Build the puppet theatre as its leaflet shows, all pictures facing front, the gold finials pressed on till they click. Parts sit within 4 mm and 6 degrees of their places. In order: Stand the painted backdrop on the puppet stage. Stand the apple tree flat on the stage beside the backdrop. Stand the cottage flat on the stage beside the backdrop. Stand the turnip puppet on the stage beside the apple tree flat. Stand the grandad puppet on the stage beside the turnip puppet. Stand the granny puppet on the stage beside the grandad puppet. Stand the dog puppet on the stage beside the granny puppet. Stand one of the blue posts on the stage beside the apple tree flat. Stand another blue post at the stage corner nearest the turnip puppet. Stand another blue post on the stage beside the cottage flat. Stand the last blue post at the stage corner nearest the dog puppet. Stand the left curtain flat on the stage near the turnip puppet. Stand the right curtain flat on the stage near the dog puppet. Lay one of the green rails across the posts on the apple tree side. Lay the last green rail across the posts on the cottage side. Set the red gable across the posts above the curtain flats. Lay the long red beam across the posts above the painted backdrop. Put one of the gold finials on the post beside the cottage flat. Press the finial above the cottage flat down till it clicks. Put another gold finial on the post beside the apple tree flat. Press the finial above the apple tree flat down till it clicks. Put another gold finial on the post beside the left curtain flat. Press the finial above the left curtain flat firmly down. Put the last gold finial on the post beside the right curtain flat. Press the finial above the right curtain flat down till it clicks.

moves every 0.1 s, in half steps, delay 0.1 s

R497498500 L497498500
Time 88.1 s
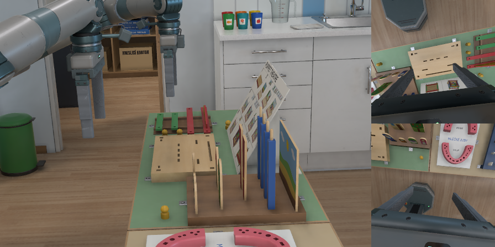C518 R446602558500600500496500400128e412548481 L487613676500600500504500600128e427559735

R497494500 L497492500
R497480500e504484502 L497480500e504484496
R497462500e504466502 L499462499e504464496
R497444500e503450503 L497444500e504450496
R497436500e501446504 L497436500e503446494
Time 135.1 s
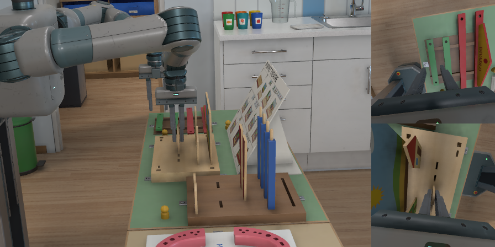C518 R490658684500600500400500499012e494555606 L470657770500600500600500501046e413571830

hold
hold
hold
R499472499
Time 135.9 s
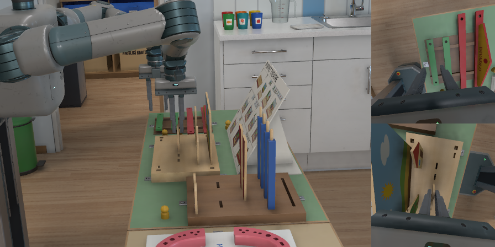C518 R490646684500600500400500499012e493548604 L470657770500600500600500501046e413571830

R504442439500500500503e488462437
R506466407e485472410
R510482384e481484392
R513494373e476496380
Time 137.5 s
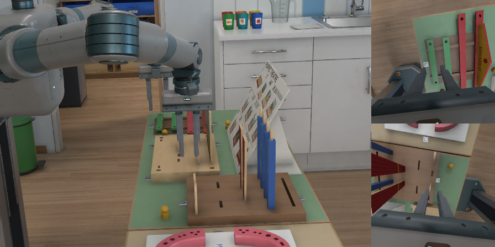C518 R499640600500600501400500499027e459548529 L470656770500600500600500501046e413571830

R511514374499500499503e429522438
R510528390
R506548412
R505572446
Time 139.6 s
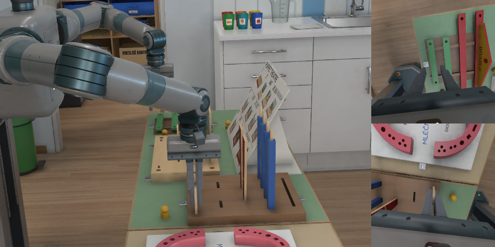C518 R502662577500600501400500499005e449560519 L470656770500600500600500501046e413572830

hold
R499472499
R499444501
R497416517
R493406537
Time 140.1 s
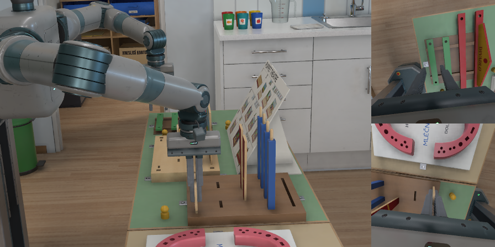C518 R502658577500600501400500499005e448559518 L470656770500600500600500501046e413572830

R491416569e529456528
R488436596e552456547
R485460615e571460568
R483478625e578470575
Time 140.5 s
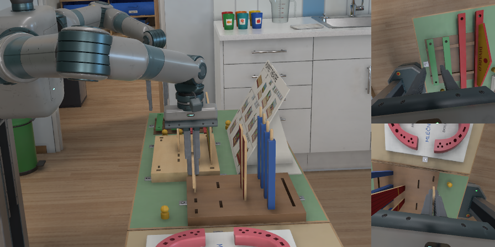C518 R500642590500600500400500499005e455549525 L470656770500600500600500501046e413572830

R483490628e581476583
R483498628
R481506627
R481510627
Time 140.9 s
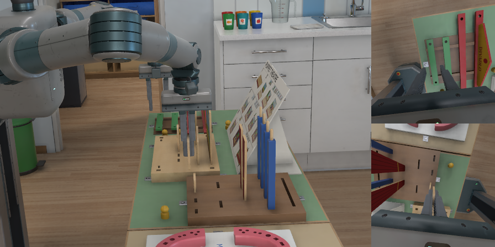C518 R498641610500600500400500499005e466546536 L470656770500600500600500501046e413572830

R483512625e573496607
R483512625
R483514625
R483516625
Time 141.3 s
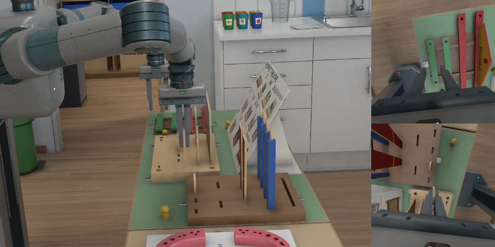C518 R495643636500600500400500499005e482545561 L470657770500600500600500501046e413572830

R483516625e551512622
R484518624e544512623
R484520621
R483524611
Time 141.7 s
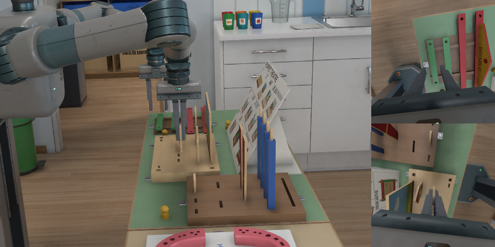C518 R492646656500600500400500499005e489547578 L470657770500600500600500501046e413572830

R487532580
R491534544
R497526514
hold
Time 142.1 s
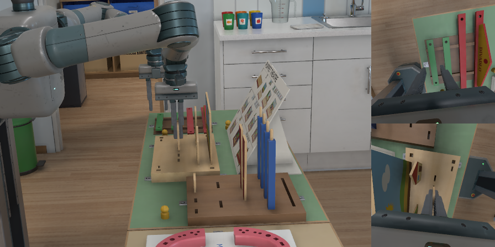C518 R490652673500600500400500499005e493552594 L470657770500600500600500501046e413572830

hold
hold
hold
R496508498
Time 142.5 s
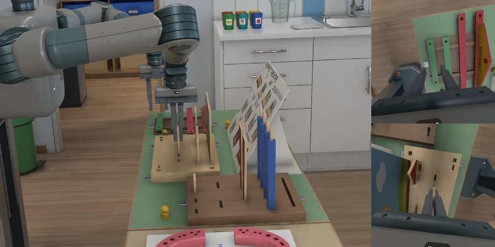C518 R490653673500600501400500499005e493553594 L470656770500600500600500501046e413572830

R496518498
R496526498
R497526497
R499526499
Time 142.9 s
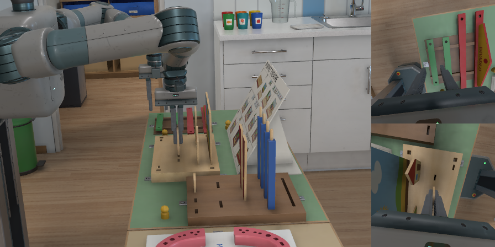C518 R490657673500600500400500499005e494555595 L470657770500600500600500501046e413572830

R499524499
hold
R499506499
hold
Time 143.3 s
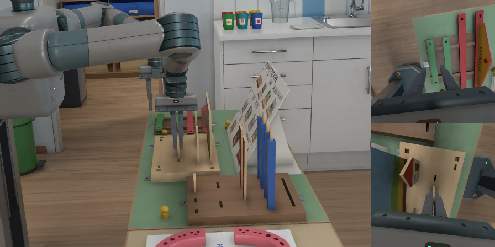C518 R490660673500600500400500499005e494558595 L470656770500600500600500501046e413572830

hold
R499500499500500500510
R499500499500500500507
hold
hold
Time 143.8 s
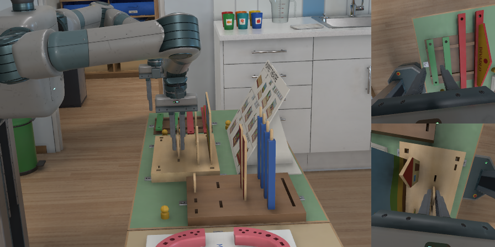C518 R490661673500600500400500499012e494558595 L470657770500600500600500501046e413572830

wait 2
R499470499e497478500
R499444499e493456496
R499420499
R497414494
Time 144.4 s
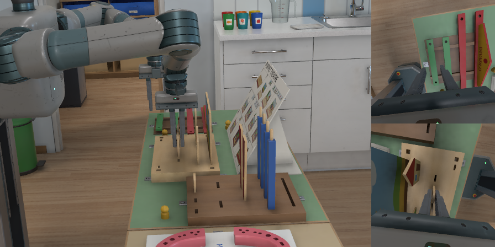C518 R490656673500600501400500499012e493554595 L470657770500600500600500501046e413572830

R502424473
R506442445500500500505
R513468411
R518490387500500500506
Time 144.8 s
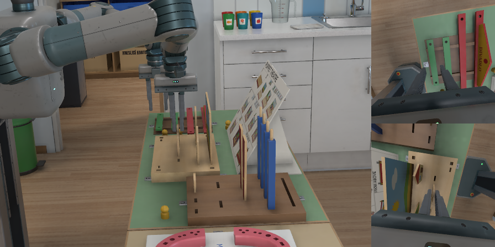C518 R491643669500600501400500499014e491545589 L470657770500600500600500501046e413572830

R520504375e469506387
R521512373499500501503e464508391
R520514375e459510391
R519516373500500500504e451514392
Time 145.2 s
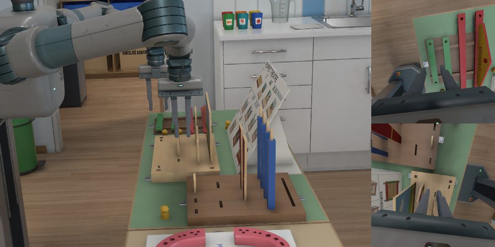C518 R494643648500600501400500499023e485545568 L470656770500600500600500501046e413572830

R519518373
R520518372499500499503
R520524375
R518532382
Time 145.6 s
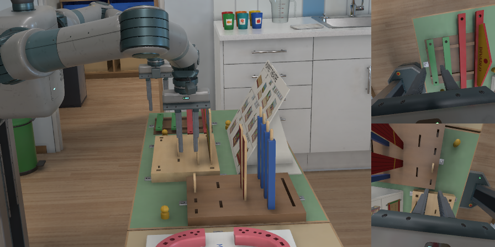C518 R498646626500600501400500499030e476548549 L470657770500600500600500501046e412572830

R513556414e470536454
R506578454
R501578483
R500564497
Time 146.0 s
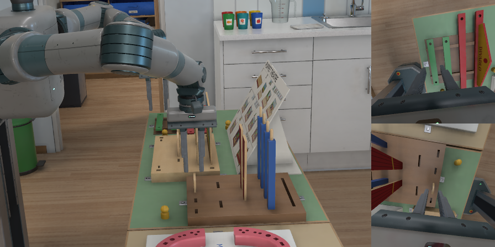C518 R501657609500600501400500499030e469557538 L470656770500600500600500501046e412572830

R499536499
hold
hold
hold
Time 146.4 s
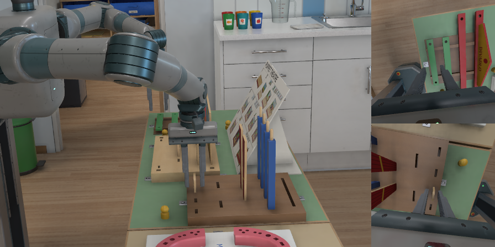C518 R501664609500600500400500499030e470560538 L470656770500600500600500501046e412572830

hold
R500498500500500500470
hold
hold
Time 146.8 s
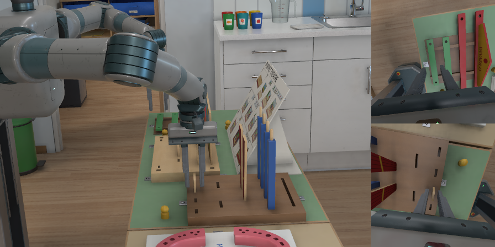C518 R501664609500600500400500499005e470560538 L470656770500600500600500501046e412572830

hold
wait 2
R497474500
R496448504
R490438531e508462517
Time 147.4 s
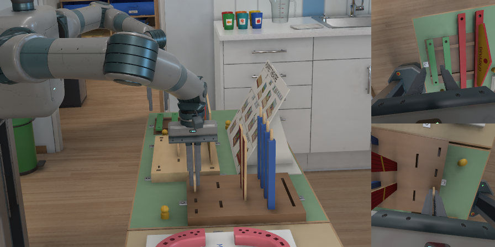C518 R502660609501600500400501499005e470558538 L470657770500600500600500501046e412572830

R484446565e530464546
R478462597e550472574
R475474614e558484588
R473484621e560492600
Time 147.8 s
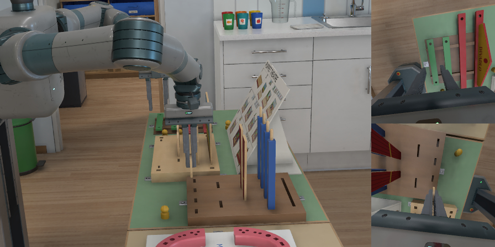C518 R498652624500600500400500499005e477552549 L470656770500600500600500501046e413572830

R472488622e557494605
R470490621e551494605
R472492619e547498612
R473498618e542504606
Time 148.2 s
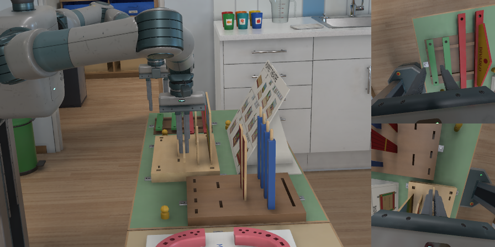C518 R494651646500600499400500499005e486551568 L470657770500600500600500501046e413572830

R475506608e536512606
R480518576e524516576
R489528541
R495524513
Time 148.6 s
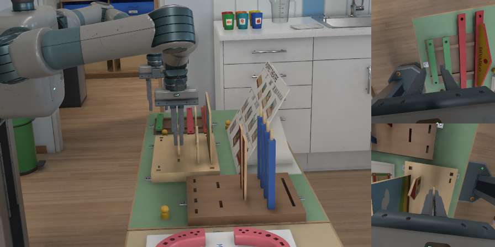C518 R490653661500600499400500499005e491553583 L470657770500600500600500501046e413572830

hold
hold
hold
hold
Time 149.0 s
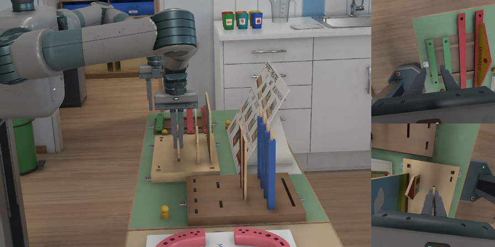C518 R490655662500600500400500499005e491554584 L470656770500600500600500501046e413572830

R497510497
R497518497
R497526497
R499526499
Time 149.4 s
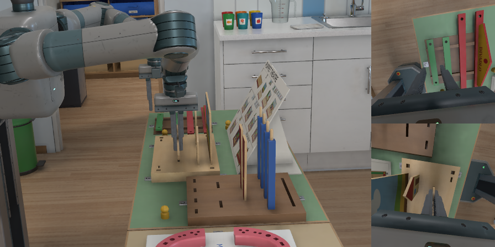C518 R490657662500600500400500499005e492555584 L470657770500600500600500501046e412572830

R499524499
R499522499
R499516499
hold
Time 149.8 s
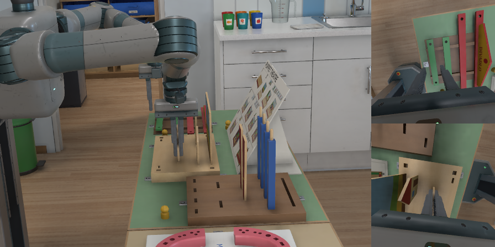C518 R490662662500600500400500499005e492559584 L470657770500600500600500501046e413572830

hold
R499500499500500500510
R499500499500500500507
hold
